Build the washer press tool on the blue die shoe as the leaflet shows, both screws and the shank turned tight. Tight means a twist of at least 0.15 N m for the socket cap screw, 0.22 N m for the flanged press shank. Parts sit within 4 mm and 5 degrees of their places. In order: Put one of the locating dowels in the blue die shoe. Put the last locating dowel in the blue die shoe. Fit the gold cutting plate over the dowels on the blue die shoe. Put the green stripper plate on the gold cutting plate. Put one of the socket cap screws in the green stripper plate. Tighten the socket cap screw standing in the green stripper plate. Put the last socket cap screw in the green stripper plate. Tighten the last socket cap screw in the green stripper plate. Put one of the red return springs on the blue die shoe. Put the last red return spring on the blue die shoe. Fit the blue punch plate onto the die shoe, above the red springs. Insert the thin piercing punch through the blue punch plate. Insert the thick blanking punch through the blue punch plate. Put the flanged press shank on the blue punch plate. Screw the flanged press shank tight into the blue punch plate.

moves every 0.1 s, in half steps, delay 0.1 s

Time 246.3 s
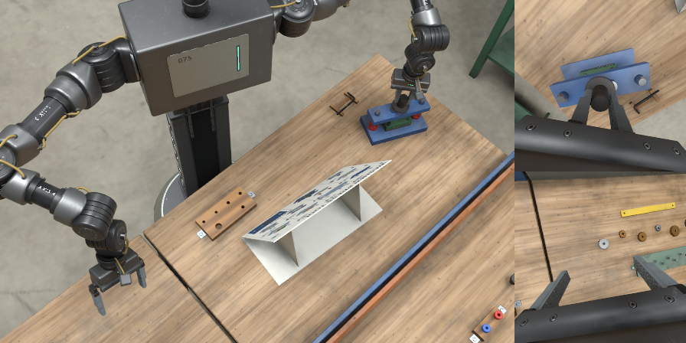C561 R424859355505591458430474434110e366776399 L625888530500600500403500525029e611788581

L499500498500608500510
L499498498500570500500
hold
L500500500
hold
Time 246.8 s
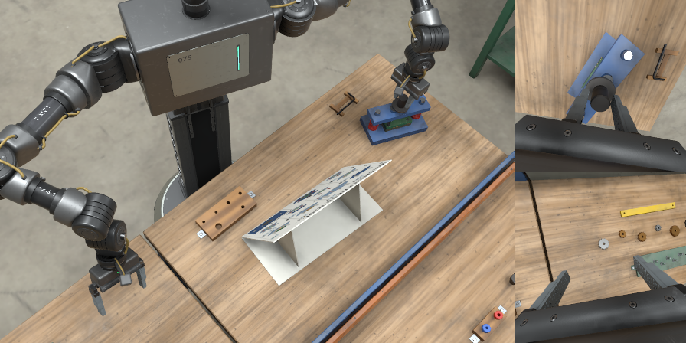C561 R424859355505591458430474434110e366776399 L624888530500600500436500576039e611788580

hold
hold
hold
hold
L500498500500454500500
L500498500500406500500
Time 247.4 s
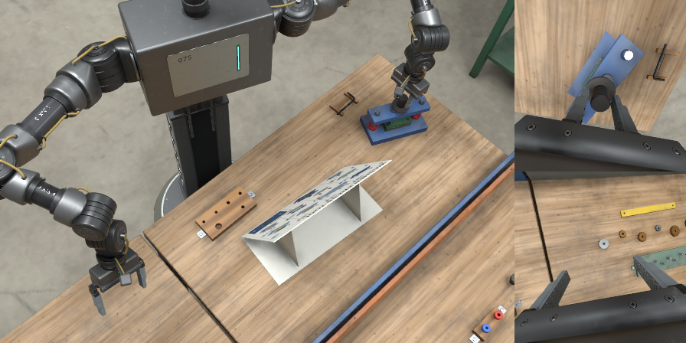C561 R425859355505591458430474434110e366776399 L625888530500600500435500576039e611788580

L500500500500386500500e498506504
L500500500500386500500
L500500500500386497500
L498500501502384499500
L500500500500384500500e500506503
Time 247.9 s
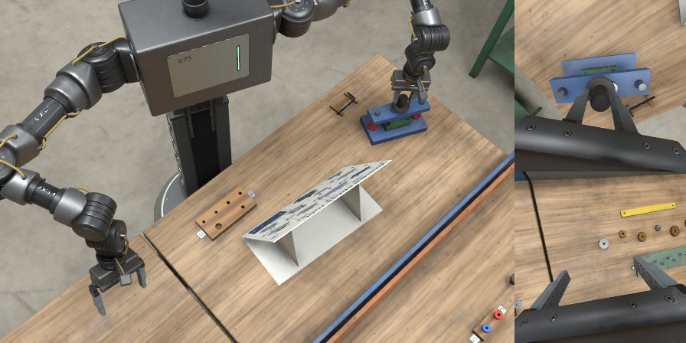C561 R425859355505591458430474434110e366776399 L625888530500600500400500492039e611788581

L500500500500384500500
L500500500500386500500
L498500501500386500500e500508506
L500500500500384500500
L500500500500384500500
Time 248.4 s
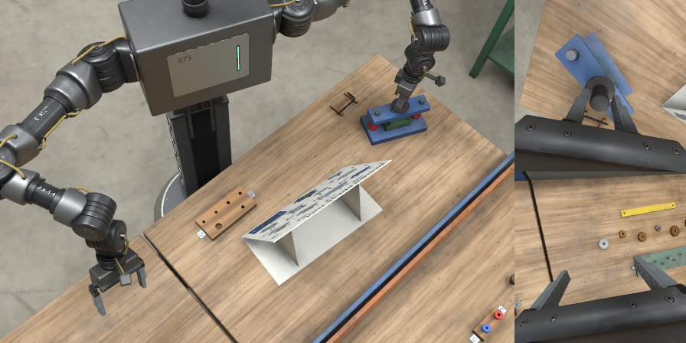C561 R425859355505591458430474434110e366776399 L624888530500600500457500410039e610789581

L500500500502386499500
L500498500502386499500e501504502
L500498500500384500500
L500500500499386498500
L498500501500384500500e498506501
